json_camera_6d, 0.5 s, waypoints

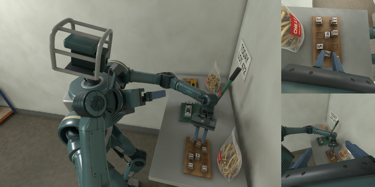R 21 3 558, 67 -10 73, 73 -4 -68, 110. L 294 229 860, -12 95 27, -86 -24 45, 24. Base. Camera 1671, -10 -79 -60
{"right": {"position": [0.021, 0.003, 0.558], "rotation": [-0.097, -0.994, -0.051, 0.734, -0.037, -0.678], "gripper": 0.110}, "left": {"position": [0.294, 0.229, 0.860], "rotation": [-0.493, 0.178, -0.851, -0.861, -0.238, 0.449], "gripper": 0.024}, "base": [0.000, 0.000, 0.000]}

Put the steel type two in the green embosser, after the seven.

{"right": {"position": [0.021, 0.003, 0.558], "rotation": [-0.097, -0.994, -0.051, 0.734, -0.037, -0.678], "gripper": 0.110}, "left": {"position": [0.297, 0.246, 0.874], "rotation": [-0.497, 0.176, -0.850, -0.859, -0.236, 0.454], "gripper": 0.024}, "base": [0.000, 0.000, 0.000]}
